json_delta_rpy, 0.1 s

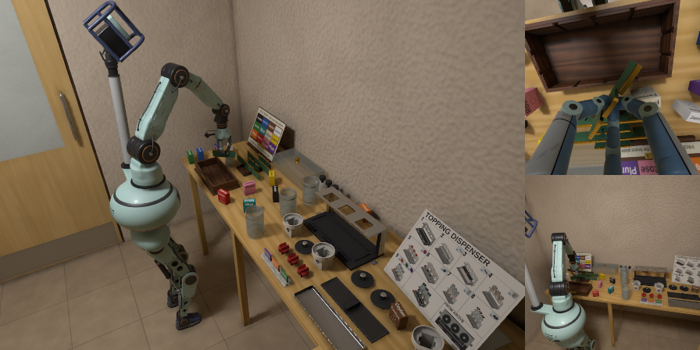R 436 135 145, -4 -2 -100, 62 78 -4, 2, tips 0 -12 147, 6 5 145, -5 4 146. Base. Camera -200 -1641 1130, 38 76 -53, 88 -47 -5

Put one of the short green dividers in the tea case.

{"arm": {"position": {"x": -16.1, "y": 12.9, "z": -2.3}, "rotation": {"roll": 0.5, "pitch": 0.4, "yaw": 7.2}, "grip": 0.02}}
